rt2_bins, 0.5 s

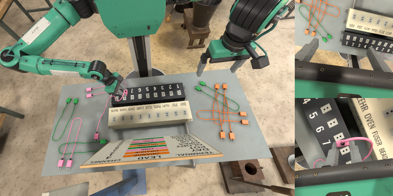R 430 -107 136, 12 40 -91, 96 -28 0, 24. L 545 278 416, 0 0 -100, 0 -100 0, 110. Camera 818 36 818, -44 -2 -90, 9 99 -7

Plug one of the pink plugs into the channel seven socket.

0 120 141 90 147 123 175 255 128 128 128 128 128 128 0
